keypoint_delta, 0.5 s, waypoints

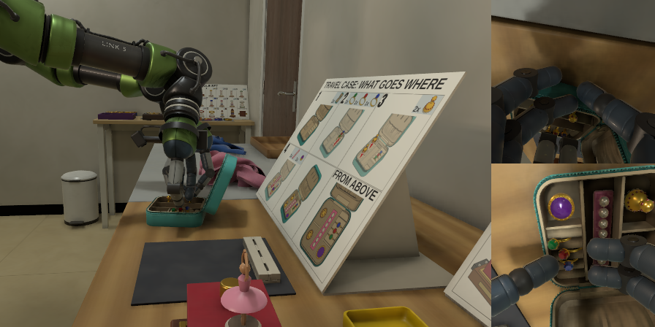R -109 204 642, 0 100 3, 0 -3 100, 20, tips 0 -19 130, 12 19 131, -12 18 130. L -113 210 746, -1 90 -44, 98 10 18, 5, tips 0 12 145, 12 -18 147, -12 -2 143. Base. Camera 1040, 1 20 98, 100 -3 0

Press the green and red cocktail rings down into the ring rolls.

R500500500500500496500500505t500500500i500500500m500500500 L500504493500501499500501499t500500500i500500500m500500500 B500500500
